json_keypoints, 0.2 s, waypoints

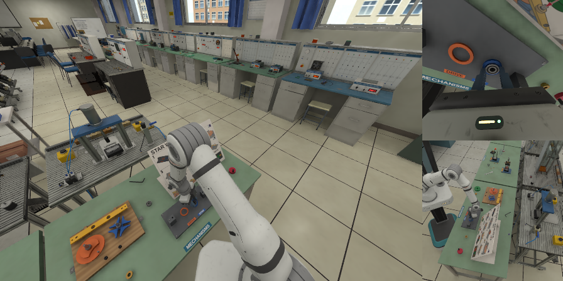R 379 309 32, -1 -30 -95, 100 -5 0, 30. Base. Camera 5 159 836, 75 10 -65, 13 -99 0
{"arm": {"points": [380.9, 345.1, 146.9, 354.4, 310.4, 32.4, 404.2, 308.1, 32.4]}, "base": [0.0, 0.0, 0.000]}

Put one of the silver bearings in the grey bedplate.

{"arm": {"points": [381.3, 343.2, 139.8, 369.6, 307.8, 25.3, 389.6, 306.8, 25.3]}}
